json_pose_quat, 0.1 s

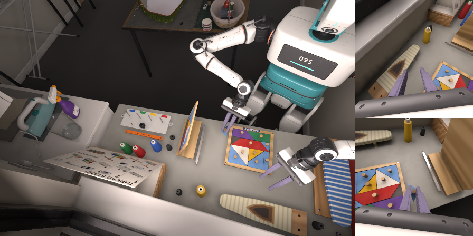R 459 -136 78, 52 2 -85, 4 -100 0, 14. L 591 147 165, 51 -21 -83, -37 -93 1, 42. Base. Camera 848 33 1013, -27 -40 -88, -65 75 -14
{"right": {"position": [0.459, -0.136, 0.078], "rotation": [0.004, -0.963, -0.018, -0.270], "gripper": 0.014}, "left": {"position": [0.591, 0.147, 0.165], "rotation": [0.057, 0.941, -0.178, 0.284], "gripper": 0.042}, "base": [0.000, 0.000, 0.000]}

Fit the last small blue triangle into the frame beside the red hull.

{"right": {"position": [0.459, -0.124, 0.077], "rotation": [-0.018, -0.961, 0.057, -0.269], "gripper": 0.007}, "left": {"position": [0.625, 0.177, 0.184], "rotation": [0.031, 0.949, -0.104, 0.295]}}
